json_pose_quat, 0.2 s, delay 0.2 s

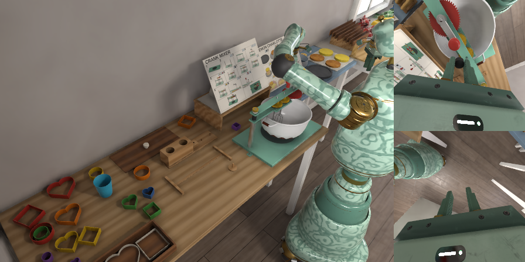R 256 -420 1118, -1 1 -100, 71 -71 -1, 31. L 458 71 1173, -1 1 -100, -70 71 1, 21. Base. Camera -227 1295 1943, 56 -52 -65, -68 -74 0
{"right": {"position": [0.256, -0.420, 1.118], "rotation": [0.008, -0.924, -0.381, 0.000], "gripper": 0.031}, "left": {"position": [0.458, 0.071, 1.173], "rotation": [0.001, 0.381, -0.925, -0.007], "gripper": 0.021}, "base": [0.000, 0.000, 0.000]}

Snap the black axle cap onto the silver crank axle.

{"right": {"rotation": [0.008, -0.924, -0.381, -0.001]}, "left": {"position": [0.463, -0.004, 1.149], "rotation": [0.000, 0.382, -0.924, -0.003], "gripper": 0.000}}
